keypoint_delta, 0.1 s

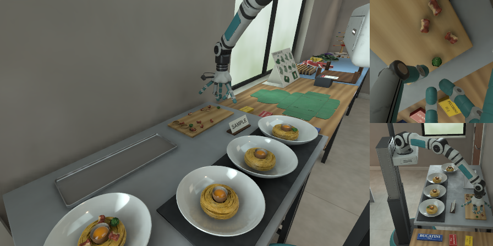R 186 378 1016, 1 100 -1, 70 0 72, 24, tips 0 -20 147, 113 -37 129, 12 16 146, -12 16 147, -112 -36 129. Base. Camera 456, -1 46 89, 100 3 0

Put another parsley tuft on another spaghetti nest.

R496505504497501499503501505t500501500i500500501m500500500r500500500l501500501 B500500500
